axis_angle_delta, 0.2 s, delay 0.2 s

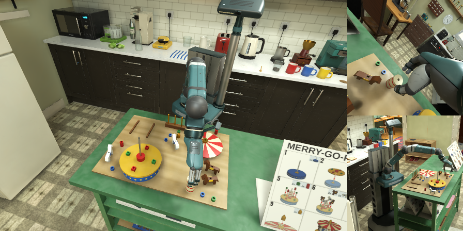R 652 365 1003, 0 0 -100, 86 51 0, 49, tips 15 15 124, 21 79 126, 4 78 126. Base. Camera 1016 509 1543, -67 -44 -60, -58 81 5

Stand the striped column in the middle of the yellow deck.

position: 0.0 0.1 -1.4; rotation: -0.01 -0.93 -0.37 0.3; gripper: 4.8; thumb: 0.0 0.0 0.0; index: 0.0 0.1 0.0; middle: 0.0 0.0 0.0
